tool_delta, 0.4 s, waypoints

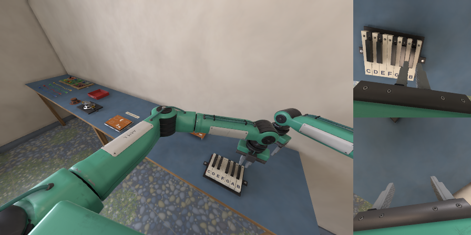R 487 525 414, 0 100 1, -41 -1 91, 80. L 318 515 309, 0 100 0, 85 0 -52, 16. Base. Camera 624, 0 61 79, 100 0 0

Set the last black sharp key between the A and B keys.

R500500500 L500500465500500500564 B500500500
